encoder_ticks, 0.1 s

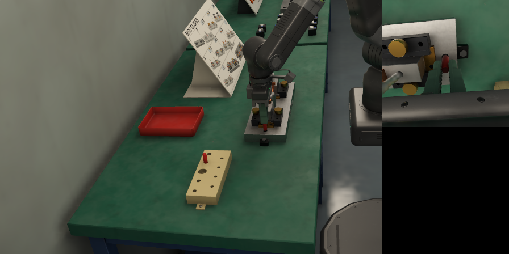R joints -35 33 103 0 44 36, 429 182 76, 0 0 -100, 1 100 0, 11. Torso joints 472. Base. Camera 226 1449 830, 29 -81 -51, -96 -24 -15
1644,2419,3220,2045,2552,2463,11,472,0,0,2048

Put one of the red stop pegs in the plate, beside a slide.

1645,2423,3222,2045,2546,2463,0,472,0,0,2048
